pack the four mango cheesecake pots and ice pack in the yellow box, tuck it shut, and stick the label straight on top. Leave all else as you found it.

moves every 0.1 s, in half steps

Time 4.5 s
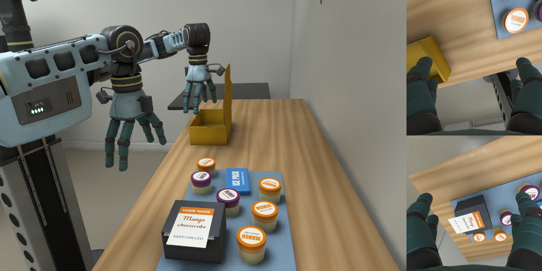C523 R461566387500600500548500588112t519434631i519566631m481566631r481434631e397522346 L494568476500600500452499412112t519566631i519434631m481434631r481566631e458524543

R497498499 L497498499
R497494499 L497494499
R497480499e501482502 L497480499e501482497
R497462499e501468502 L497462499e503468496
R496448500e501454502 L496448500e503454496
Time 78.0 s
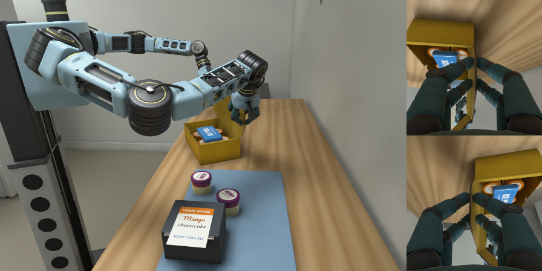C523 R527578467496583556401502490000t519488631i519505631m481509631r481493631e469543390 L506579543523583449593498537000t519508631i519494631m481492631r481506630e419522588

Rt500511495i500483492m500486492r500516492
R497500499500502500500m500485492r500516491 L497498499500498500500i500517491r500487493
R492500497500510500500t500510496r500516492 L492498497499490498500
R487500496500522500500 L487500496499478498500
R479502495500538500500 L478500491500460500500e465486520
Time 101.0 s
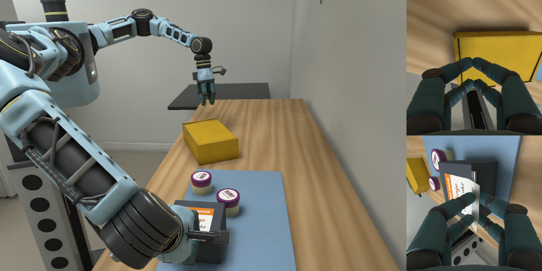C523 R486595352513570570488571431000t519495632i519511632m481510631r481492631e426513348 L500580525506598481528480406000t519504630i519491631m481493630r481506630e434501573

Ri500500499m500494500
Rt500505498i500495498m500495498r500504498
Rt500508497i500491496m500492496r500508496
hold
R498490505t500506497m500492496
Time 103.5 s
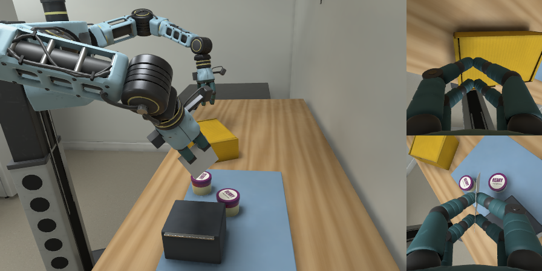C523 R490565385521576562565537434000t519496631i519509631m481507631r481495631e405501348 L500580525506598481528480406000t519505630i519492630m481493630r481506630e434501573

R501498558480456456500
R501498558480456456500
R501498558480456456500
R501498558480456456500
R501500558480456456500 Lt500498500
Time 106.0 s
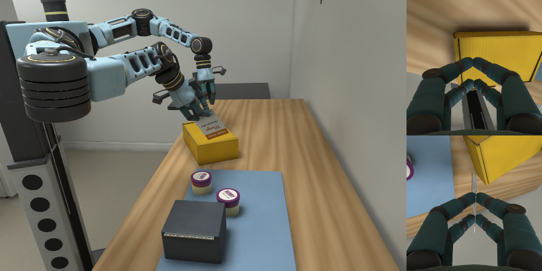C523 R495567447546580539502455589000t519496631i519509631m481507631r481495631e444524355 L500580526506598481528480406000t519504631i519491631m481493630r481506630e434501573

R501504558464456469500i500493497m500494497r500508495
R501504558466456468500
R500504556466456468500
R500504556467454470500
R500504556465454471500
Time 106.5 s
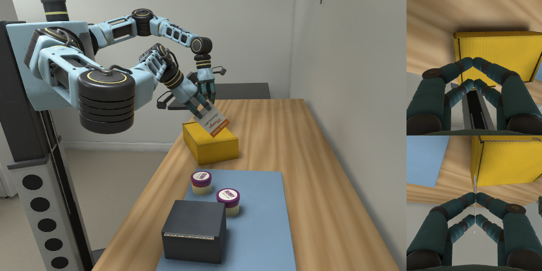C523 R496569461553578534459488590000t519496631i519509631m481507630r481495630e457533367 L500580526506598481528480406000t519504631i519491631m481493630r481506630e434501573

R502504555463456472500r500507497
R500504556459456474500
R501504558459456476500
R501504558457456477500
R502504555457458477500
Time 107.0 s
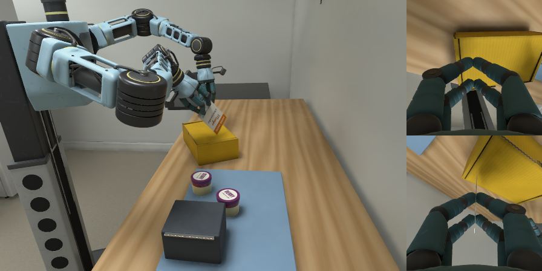C523 R497570474557577529432525569000t519496631i519509631m481507630r481495630e468535382 L500580526506598481528480406000t519504631i519491631m481493630r481506630e434501573

R502504555459458476500
R502504555459458476500
R500504556457456477500e531478574
R500502556457456477500
R500502556457456477500
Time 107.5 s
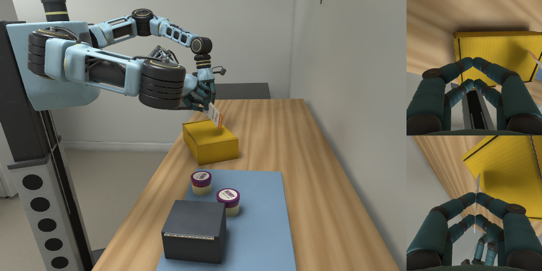C523 R498571487562575523422555530000t519496631i519509631m481507630r481495630e476532399 L500580526506598481528480406000t519504631i519491631m481493630r481506630e434501573

R502504555459458478500
R501504554459458478500
R501504554459458476500
R500502543466464482500
R499502525478478489500
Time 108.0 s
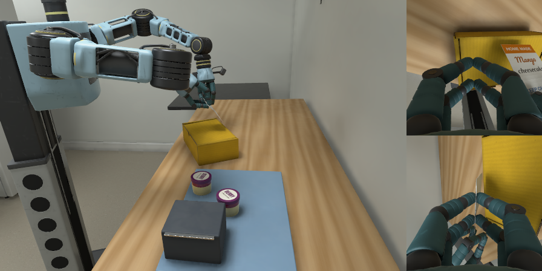C523 R498572499567571520430570485000t519496631i519509631m481507630r481495630e479527414 L500580526506598481528480406000t519504631i519491631m481493630r481506630e434501573

hold
hold
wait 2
R497498499
hold
hold
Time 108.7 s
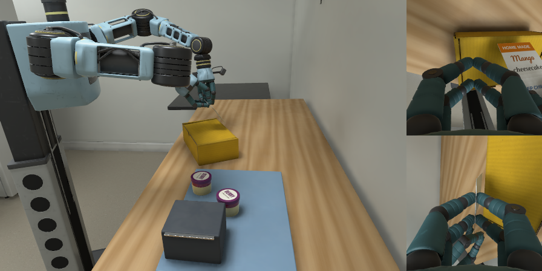C523 R498572500568571520432571479000t519496631i519509631m481507630r481495630e479526415 L500580526506598481528480406000t519504631i519491631m481493630r481506630e434501573

hold
R495512498500498500500
R492526497497496499500
R492536497
R492538497 L500500496
R489538497 L504506478
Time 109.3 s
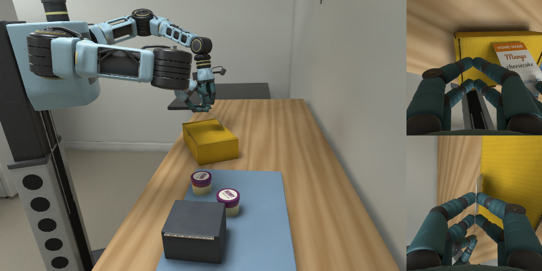C523 R497578500568571520433571477000t519496631i519509631m481507630r481495630e479528416 L500580526506598481528480406000t519504631i519491631m481493630r481506630e434501573

R484536495 L509514457i500503499
R480534492 L513520442t500499499
R478532491 L513522437
R475530490 L513522437499500498500e532514457
R476532492 L513522437t500498499i500503498e532512452
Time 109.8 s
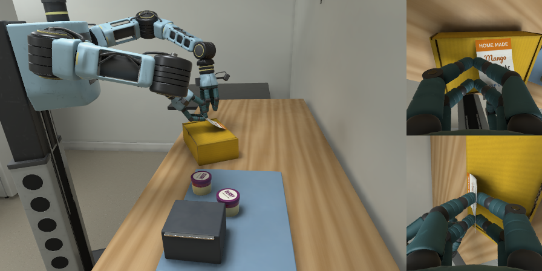C523 R493586499568571520433571478000t519496631i519509631m481508630r481495630e478533416 L502584514505598481528480406000t519505630i519491631m481493630r481506630e440504566

R477532494 L514522439
R479532495 L514524439
R483532493 L511534447i500503499
R487528496 L509542457
R491520496 L505544475
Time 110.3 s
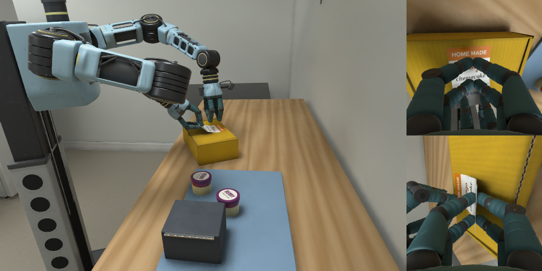C523 R490593498568571520433571478000t519496631i519509631m481508630r481495630e477537416 L506591502506598481528480406000t519505630i519491630m481493630r481506630e446508556

R495508498 L501536488
L498526496
L497520499
L498514501
L497512499
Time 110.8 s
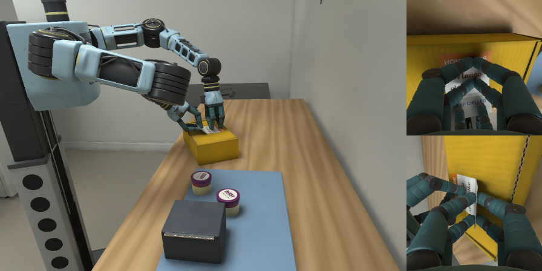C523 R489594497568571520433571477000t519496631i519509631m481508631r481495630e477537416 L506597501506598481528480406000t519505630i519492630m481494630r481507630e447512554

hold
hold
Lm500501500
Lr500496498
hold
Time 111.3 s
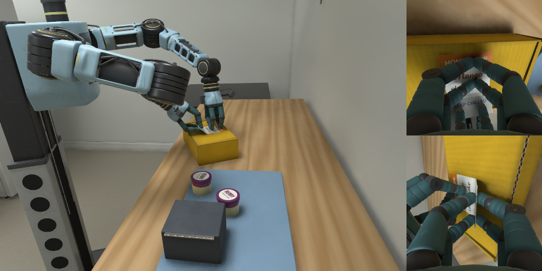C523 R489594497568571520433571477000t519496631i519509631m481508631r481495630e477537416 L506597501506598481528480406000t519505630i519493629m481495629r481507630e447512554

Rt500498500i500499500m500499500r500498500 Lt500498499r500497498
Ri500501500m500501500 Li500501500
Rt500498500i500500499m500499500
Rt500498500i500499500r500498500
Rm500499500 Lt500498499
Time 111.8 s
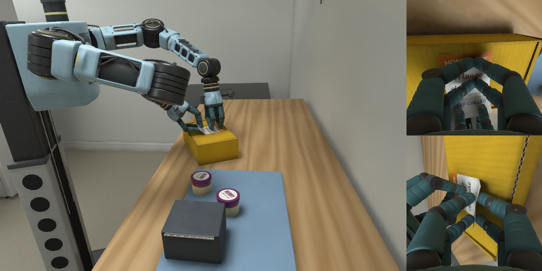C523 R489594498568571520433571477000t519493631i519510631m481508631r481492630e477537416 L506597501506598481528480406000t519505630i519493629m481495629r481508630e447512554

Rt500498500i500499500
Rt500497500r500498500
hold
Rt500497500r500498500 Lt500499500
Rt500496501r500498501
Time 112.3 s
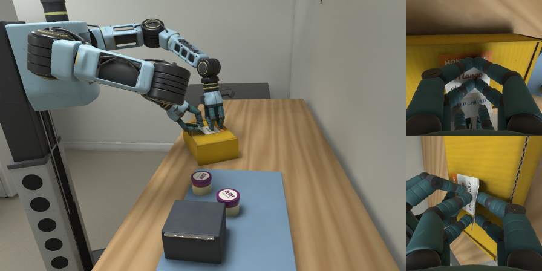C523 R489594498568571520433571477004t519490631i519510632m481508631r481490631e477537416 L506597501507598481528480406000t519506630i519493629m481495629r481508630e447512554

Rt500496501r500498501
Rt500496501r500498500 L499508498t500498499
Rt500496500i500499500
Ri500499500r500498500
Rt500496500i500499500r500498500
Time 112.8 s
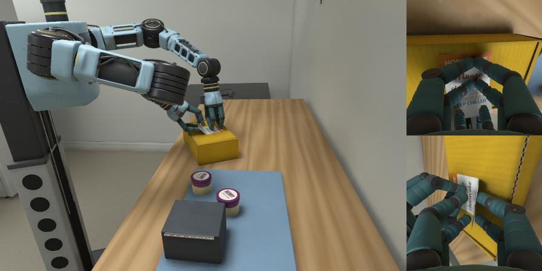C523 R489594498568571520433571477010t519484632i519510632m481508631r481487631e477537416 L506597501507598481528480406000t519506630i519493629m481495629r481508630e447512554

Rt500496501i500500499r500497501 Lr500497499
R502500499t500495501i500500499
R502502499t500496501i500500499r500497501
Rt500496500i500499500r500498500 Li500500501
Rt500497500i500500501r500498500 Lt500499499i500500501
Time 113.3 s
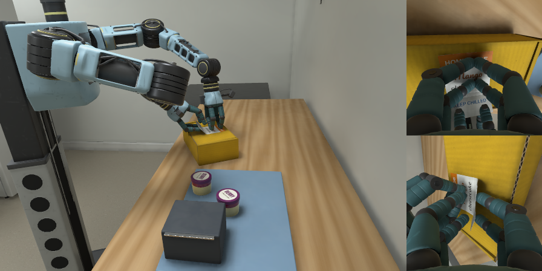C523 R489594498568571520433571477016t519478633i519510631m481508631r481484632e477537416 L506597501507598481528480406000t519506630i519493629m481495629r481508630e447512554

Rt500497500r500498500 Li500500501
Rt500496500r500498500 Li500500501
Rt500496500r500498500 Li500500501
R499500498t500496500r500498500 Li500500501
R496498497t500496500r500498500 Li500500501
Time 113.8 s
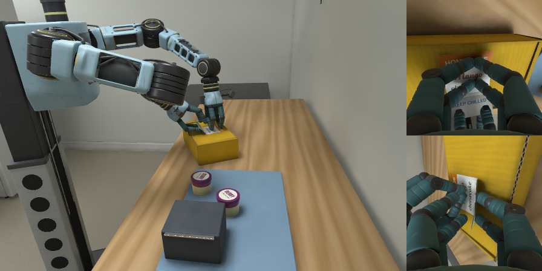C523 R489594497568571520433571477022t519472633i519510632m481508631r481481632e477537416 L506597501507598481528480406000t519506630i519493629m481494629r481508630e447512554

R491498496t500496500r500497500 Li500500501
R488498495t500496500 Li500500501r500496499
R488498495r500497500 Li500500501
R486498494r500497500 Li500500501
R486496494i500499499r500497500
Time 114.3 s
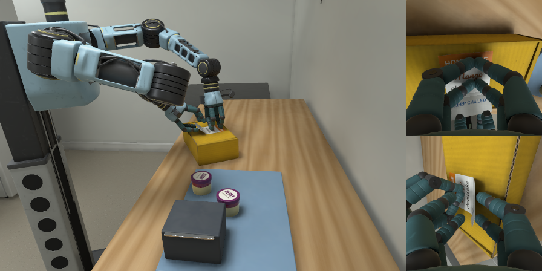C523 R487594497568571520433571477027t519468633i519511633m481508631r481478632e476537416 L506597501507598481528480406000t519506630i519493629m481494629r481508630e447512554

R488498495t500498499 Li500499500
R491500496r500498500
R489500497t500498499r500498500
R490498498t500497499r500498500
Rr500498500 Li500500501m500501500
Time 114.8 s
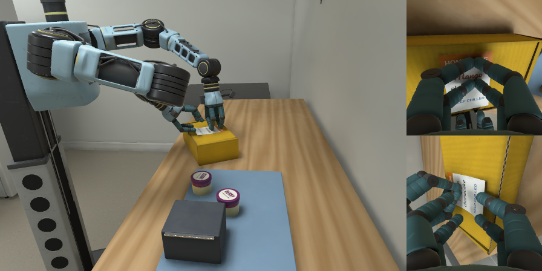C523 R485594496568571520433571477030t519464631i519511632m481508631r481474632e476538416 L506597501506598481528480406000t519506630i519493628m481494629r481507630e447512554

R497500499r500498500
R499500498r500498500 Lt500498500
Rr500498500
Rr500498500
R500494491499498503500i500527499m500529500r500490499
R499482480497496508500t500494500i500533499m500535500r500485499
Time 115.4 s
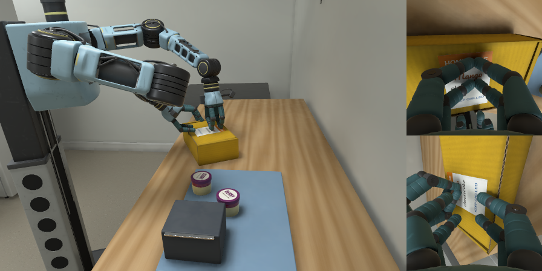C523 R484594496568571520433571477032t519463631i519511632m481509631r481472632e476538416 L506597501506598481528480406000t519506630i519493629m481494629r481507630e447512554

R502468461496494513500
R510458441493490517500
R521456419491486518500 L495498498
R534456404493482517500 L488484499
R544458394492480515500i500501500 L460476501e488470524
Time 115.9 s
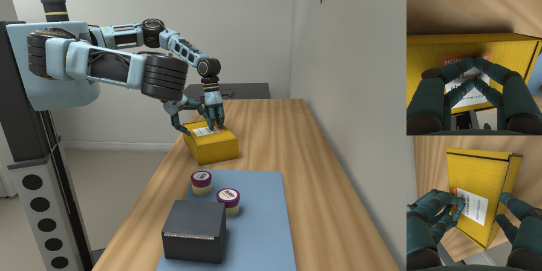C523 R487586484558579522428562469069t519458631i519543631m481542631r481458631e476529397 L506597501506598481528480406000t519506630i519493629m481494630r481507630e447512554

R547458390494480514500 L417478505e476450541
R547460390493480513500 L402496506
R547460390493480513500 L421516505t500498499i500502499
R540468412494484510500 L459526503
R525482449 L485522501499500503500m500502499
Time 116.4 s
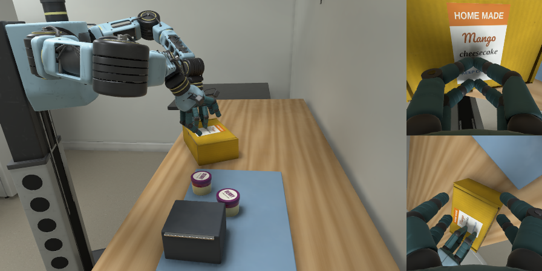C523 R498577458544586526428551454070t519457631i519543631m481543631r481457631e462519369 L491597501507598481527479406000t519505630i519492630m481494630r481507630e443505561

R510494481499496503500 L497504499
L500482496i500502500
L504476478
L512478449
L514496439
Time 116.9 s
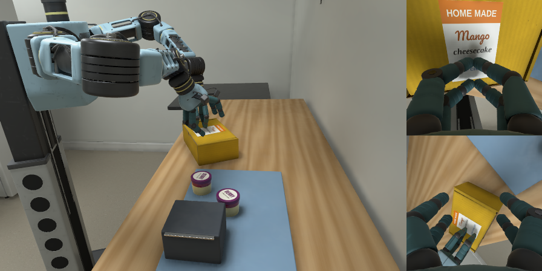C523 R499576456543586527428550452070t519457631i519543631m481543631r481457631e460518367 L492595498506598480528479406000t519505630i519492630m481493630r481507630e444504559

L512516453
L506526477
L501520493
L501502502
L505484504m500503499e499490498
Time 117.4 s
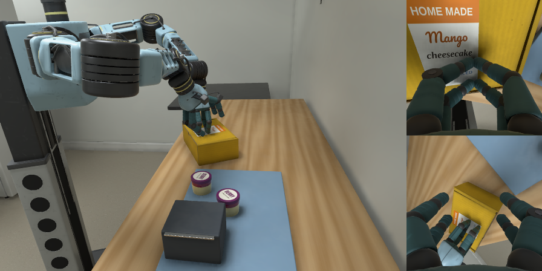C523 R499576456543586527428550452070t519457631i519543631m481543631r481457631e460518367 L494597491506598480528480406000t519506630i519493629m481493630r481507630e447508554

L531476511
L570478522r500496498
L581496526t500497499
L560516521
L529524512r500496499
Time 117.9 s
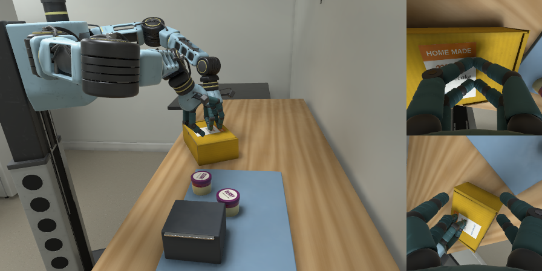C523 R499576456543586527428550452070t519457631i519543631m481543631r481457631e460518367 L506595495505598480528480406000t519505630i519492630m481494630r481507630e448512550

L509518504
L500500504
L497484508
L491478527t500498499
L483480554e481476546
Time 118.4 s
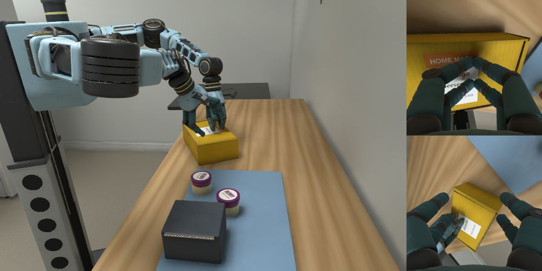C523 R499576456543586527428550452070t519457631i519543631m481543631r481457631e460518367 L507595497506598480528480406000t519505630i519492630m481493630r481507631e448512551

L478496561e481484546
L482516548
L490524525
L496520509
L498502501
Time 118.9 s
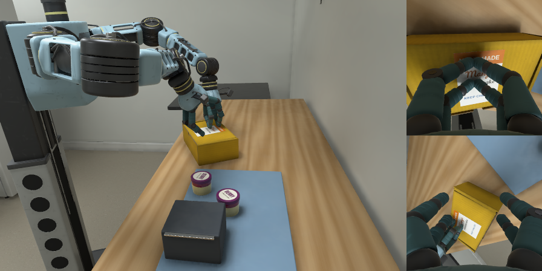C523 R499576456543586527428550452070t519457631i519543631m481543631r481457631e460518367 L505597506506598480528479406000t519505630i519493629m481493630r481507631e445511558

L497484499
L496464502
L495446507
L494448510
L495468507
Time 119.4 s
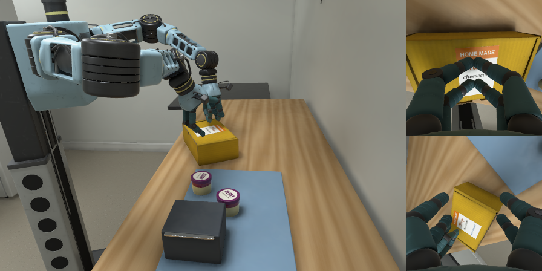C523 R499576456543586527428550452070t519457631i519543631m481543631r481457631e460518367 L504590506506598480528479406000t519505630i519492630m481493630r481507631e444507560

L497486504
hold
hold
hold
Li500503499
hold
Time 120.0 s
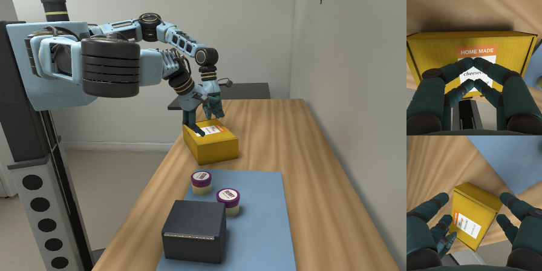C523 R499576456543586527428550452070t519457631i519543631m481543631r481457631e460518367 L504588507506598480528479406000t519505630i519492630m481493630r481507631e444506560

R496498502 L497500504
Lt500497499
R496498502
hold
hold
L475482535t500501500i500499500m500499500r500500499
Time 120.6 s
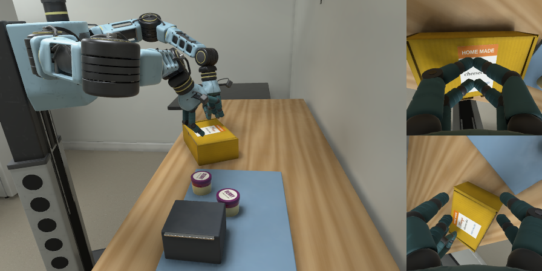C523 R499576456543586527428550452070t519457631i519543631m481543631r481457631e460518367 L504588507506598480528479406000t519505630i519492630m481493630r481507631e444506561

L453462569t500517503i500485502m500483503r500517502e454466564
L435450597t500532502i500469502m500466502r500534502e433456584
L429446602t500533500i500467500m500464500r500537500
L429446602t500524498r500526498
L432446600t500511498m500488498r500512498
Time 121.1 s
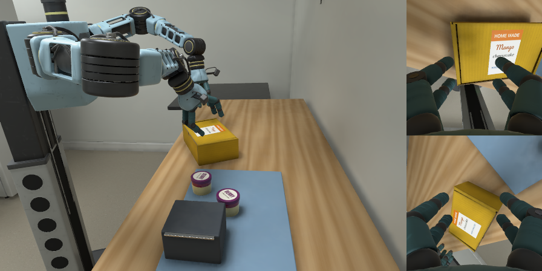C523 R499576456543586527428550452070t519457631i519543631m481543631r481457631e460518367 L493580523507598480528479406057t519537632i519464632m481463632r481538632e429499578

L432448600
L436450594t500501500i500499500e407494559
L453466565e437494535
L476482533m500501500r500499500
hold
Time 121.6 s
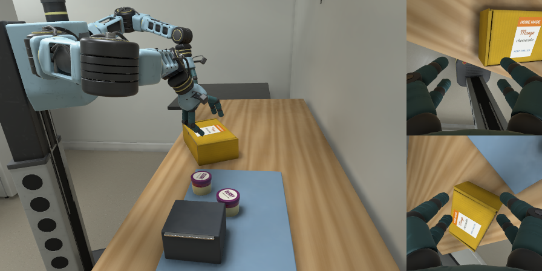C523 R499576456543586527428550452070t519457631i519543631m481543631r481457631e460518367 L480570543507598480528479406071t519544631i519456631m481455631r481545631e412497589

hold
Lt500499500m500501500r500499500
hold
hold
hold
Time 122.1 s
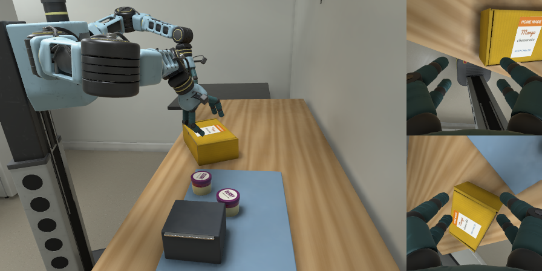C523 R499576456543586527428550452070t519457631i519543631m481543631r481457631e460518367 L481570543506598480528479406070t519543631i519457631m481456631r481544631e412497589

hold
hold
hold
hold
hold
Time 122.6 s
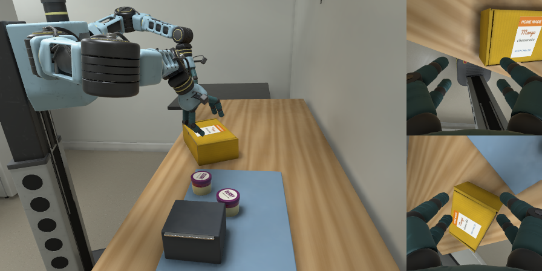C523 R499576456543586527428550452070t519457631i519543631m481543631r481457631e460518367 L481570543506598480528479406070t519543631i519457631m481456631r481544631e412497589

hold
hold
hold
hold
hold
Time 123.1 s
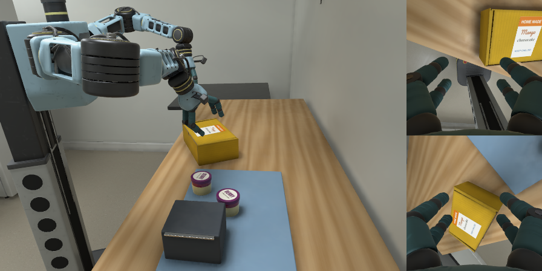C523 R499576456543586527428550452070t519457631i519543631m481543631r481457631e460518367 L481570543506598480528479406070t519543631i519457631m481456631r481544631e412497589

done
